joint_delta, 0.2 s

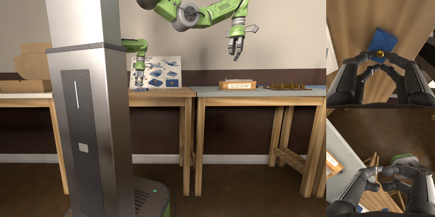R joints 47 -12 63 63 64 -152 -155, 365 -498 990, 0 0 -100, -99 14 0, 0, tips 1 0 147, 18 11 109, -18 11 109, -18 -11 108. L joints -18 -22 50 69 41 -127 95, 401 111 852, -6 10 -99, -85 -53 0, 15, tips 18 14 146, 18 -17 146, -18 -6 146, -18 7 146. Torso joints 805. Base. Camera -546 -490 909, 89 39 -21, 40 -92 -1

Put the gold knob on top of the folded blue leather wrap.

Rt500500500i500500500m500500500r500499500 L500500501499500500505485t500497499i500504499m500504498r500496498 B500500500
